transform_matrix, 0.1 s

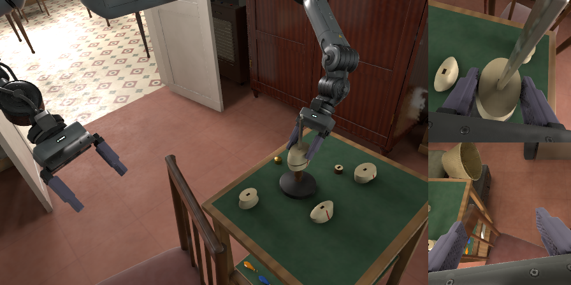R 531 -304 390, 67 30 -68, 41 -91 0, 94. L 481 233 153, 17 -71 -68, -97 -23 0, 57. Base. Camera 1032 -280 820, -71 31 -63, 49 86 -12
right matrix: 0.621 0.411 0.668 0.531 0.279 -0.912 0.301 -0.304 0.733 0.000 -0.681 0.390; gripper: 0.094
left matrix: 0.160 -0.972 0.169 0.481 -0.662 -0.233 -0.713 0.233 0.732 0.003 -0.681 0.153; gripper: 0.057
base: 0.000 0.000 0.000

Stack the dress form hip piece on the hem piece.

right matrix: 0.621 0.411 0.668 0.531 0.279 -0.912 0.302 -0.304 0.733 -0.001 -0.680 0.390
left matrix: 0.160 -0.972 0.169 0.481 -0.663 -0.233 -0.711 0.233 0.731 0.002 -0.682 0.148; gripper: 0.044
